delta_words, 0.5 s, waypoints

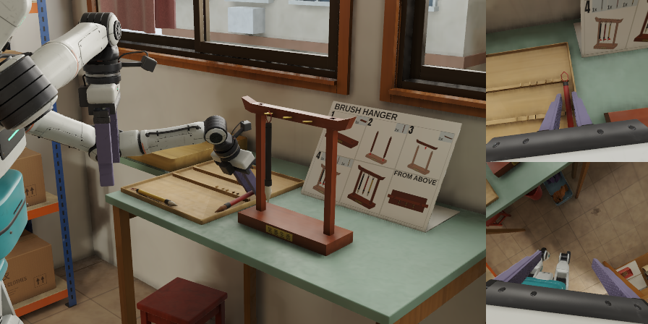R -258 374 1149, 0 100 0, 11 0 -99, 128. L 25 646 1754, 40 82 40, 71 0 -70, 25. Base. Camera 679, 0 30 95, 100 1 0

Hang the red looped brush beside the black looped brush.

R right 0 L up 5 close 25 B501500500
